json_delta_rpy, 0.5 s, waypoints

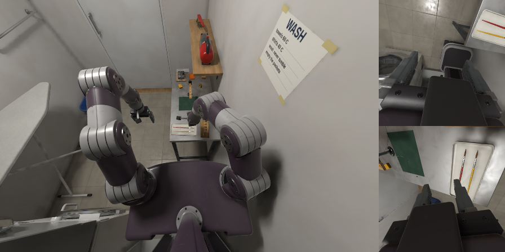R 525 -25 153, 51 8 -85, -85 -11 -52, 48. L 464 271 250, 0 0 -100, 0 -100 0, 94. Camera 10 -1 950, 50 -2 -87, -4 -100 0

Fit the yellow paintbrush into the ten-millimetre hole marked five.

{"right": {"position": {"x": -7.6, "y": 13.5, "z": -19.4}, "rotation": {"roll": 6.4, "pitch": 9.4, "yaw": -0.2}, "grip": 0.56}, "left": {"position": {"x": 0.5, "y": -0.2, "z": -0.1}, "rotation": {"roll": 0.1, "pitch": 0.0, "yaw": 0.0}}}
